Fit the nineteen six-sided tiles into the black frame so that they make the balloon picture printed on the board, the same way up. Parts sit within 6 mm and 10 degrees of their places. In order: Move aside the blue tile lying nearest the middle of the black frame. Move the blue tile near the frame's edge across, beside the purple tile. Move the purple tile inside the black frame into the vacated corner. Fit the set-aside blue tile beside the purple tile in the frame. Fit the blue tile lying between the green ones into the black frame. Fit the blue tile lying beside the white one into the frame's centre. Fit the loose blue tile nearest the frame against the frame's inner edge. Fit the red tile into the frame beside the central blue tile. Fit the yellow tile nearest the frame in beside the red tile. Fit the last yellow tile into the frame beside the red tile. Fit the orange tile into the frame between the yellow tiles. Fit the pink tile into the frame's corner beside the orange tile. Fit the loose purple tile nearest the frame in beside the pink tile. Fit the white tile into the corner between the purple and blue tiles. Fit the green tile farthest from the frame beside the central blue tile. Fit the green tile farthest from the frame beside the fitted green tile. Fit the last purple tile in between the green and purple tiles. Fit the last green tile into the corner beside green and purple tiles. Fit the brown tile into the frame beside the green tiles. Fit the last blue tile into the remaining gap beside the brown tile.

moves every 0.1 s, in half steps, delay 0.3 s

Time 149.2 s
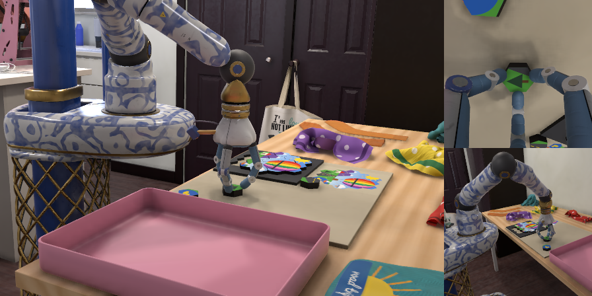C514 R511581515500600500540500592031t500476645i521512645m481511644e442475523

R502464509500496500500t500504499i494497498m505497498
R507468533500486500500i493497497m506497497
R512476560500476500500t500506498i492496497m507496497
R516488590500466500500t500506497i491495496m508495496
R522496614500458500500t500507497m510495496
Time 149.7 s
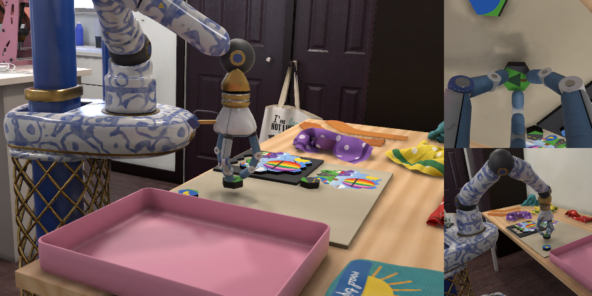C514 R511575517500600500538500593028t500477645i519511645m482510645e441472525

R523500623500454500500t500508497i489494495m511494495
R524500627502450501500t500509496i488494494m512493494
R522500627502450501500t500510495i487493493m513493493
R522502627502452501500i486492493m514492493
R524504627502452501500t500512495i485492492m515492492
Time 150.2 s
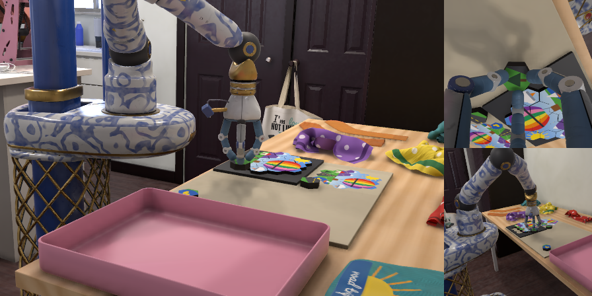C514 R516572544500600499503501600027t500477645i519510645m482510645e447468528

R523506623502452501500i484491491m516491491
R522508612502456501500t500513494i483491490
R518508599502462499500t500514494i482490490m518490490
R513506566502476499500t500515493i481490489m519489489
R507504535502488501500t500516492i480489488
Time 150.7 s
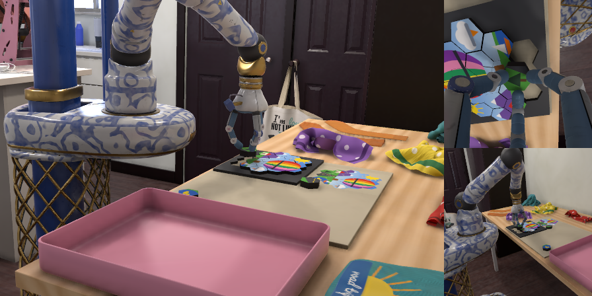C514 R523573577500600499459500591027t500477645i519510645m482510645e467468532

R503502513m520489488
R499500502501498498500t500515493i481490489m518490489
R498500499
hold
hold
